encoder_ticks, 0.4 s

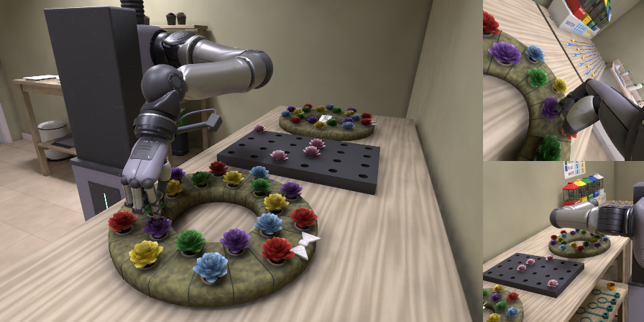R joints 114 105 -113 89 115 -57 -32, -408 -421 929, 0 0 -100, -97 -23 0, 0, tips 18 37 68, 15 40 104, 5 36 63, -8 33 55. Torso joints 768. Base. Camera -699 -695 1177, 84 38 -39, 41 -91 1
3346,3243,763,3062,3355,1402,1683,0,18,37,68,15,40,104,5,36,63,-8,33,55,768,0,0,2048

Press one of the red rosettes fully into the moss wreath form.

3319,3313,760,3112,3451,1296,1521,0,18,37,68,15,41,104,5,36,63,-9,34,56,768,0,0,2048
